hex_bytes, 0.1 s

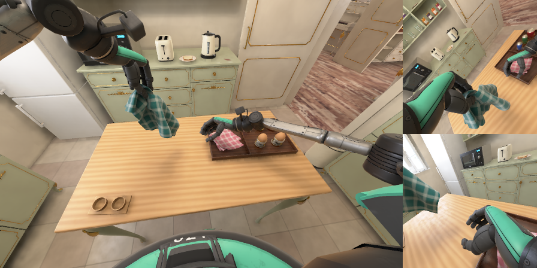R 20 449 403, -71 61 -35, -43 0 90, 34, tips 15 22 124, 21 71 125, 4 71 126, -12 72 121, -28 73 109. L -162 208 349, 1 100 -1, -22 -1 -98, 0, tips 17 -43 122, 21 -58 125, 4 -55 125, -12 -51 122, -28 -54 109. Base. Head -8 46. Camera 566, 0 74 68, 100 0 0

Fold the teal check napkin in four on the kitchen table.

800800800800800800A3F800800800800800800800800800800800800800800800800800800800800800FFF800800800800800800800800800800800800800800800800800800800800
